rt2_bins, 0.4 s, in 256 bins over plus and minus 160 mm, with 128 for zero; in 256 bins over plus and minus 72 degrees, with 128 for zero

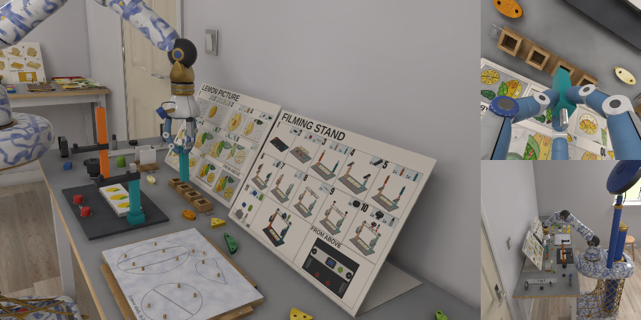R 512 -291 136, 0 -1 -100, 0 100 -1, 14, tips 0 -12 145, 14 6 146, -15 7 146. Base. Camera 79 -1246 476, 51 79 -33, 85 -53 4

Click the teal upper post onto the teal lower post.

0 76 96 182 128 127 129 255 128 128 128 128 128 128 128 128 128 128 128 128
